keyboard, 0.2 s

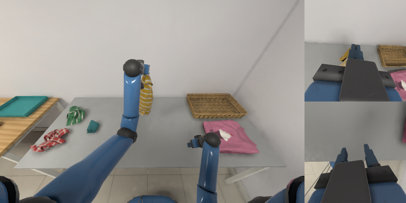R 288 709 328, -9 94 32, 99 6 11, 50. L -51 277 606, 13 42 90, 99 -1 -14, 2. Base. Head 0 42. Camera 1650, 0 67 74, 100 0 0

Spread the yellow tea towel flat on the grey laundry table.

R> a8 r14 w11 i6 q4 j2 L> d4 r18 s7 i2 e2 x2
